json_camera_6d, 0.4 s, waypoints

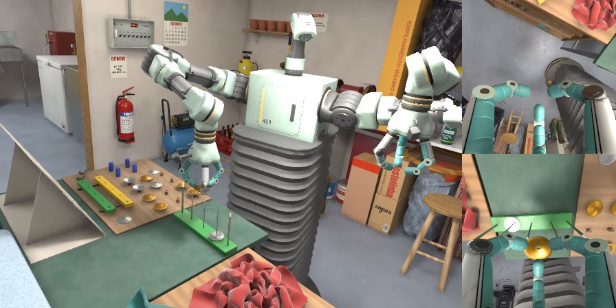R -84 100 965, -8 93 37, -18 -38 91, 37, tips 0 -28 133, 23 12 133, -22 12 133. L 400 38 794, -7 93 36, -99 -3 -13, 31, tips 0 23 132, 20 -12 133, -20 -12 133. Base. Camera 1410, 8 -93 -36
{"right": {"position": [-0.084, 0.100, 0.965], "rotation": [-0.980, -0.006, -0.200, -0.183, -0.378, 0.907], "gripper": 0.037, "thumb": [0.000, -0.028, 0.133], "index": [0.023, 0.012, 0.133], "middle": [-0.022, 0.012, 0.133]}, "left": {"position": [0.400, 0.038, 0.794], "rotation": [0.115, 0.368, -0.923, -0.991, -0.026, -0.134], "gripper": 0.031, "thumb": [0.000, 0.023, 0.132], "index": [0.020, -0.012, 0.133], "middle": [-0.020, -0.012, 0.133]}, "base": [0.000, 0.000, 0.000]}

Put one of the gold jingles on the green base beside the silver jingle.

{"right": {"position": [-0.072, 0.109, 0.948], "rotation": [-0.971, 0.017, -0.240, -0.229, -0.371, 0.900], "gripper": 0.022, "thumb": [0.000, -0.025, 0.131], "index": [0.017, 0.009, 0.130], "middle": [-0.017, 0.008, 0.131]}, "left": {"position": [0.399, 0.037, 0.794], "rotation": [0.114, 0.368, -0.923, -0.991, -0.026, -0.133], "gripper": 0.031, "thumb": [0.000, 0.023, 0.132], "index": [0.020, -0.012, 0.133], "middle": [-0.020, -0.012, 0.133]}, "base": [0.000, 0.000, 0.000]}
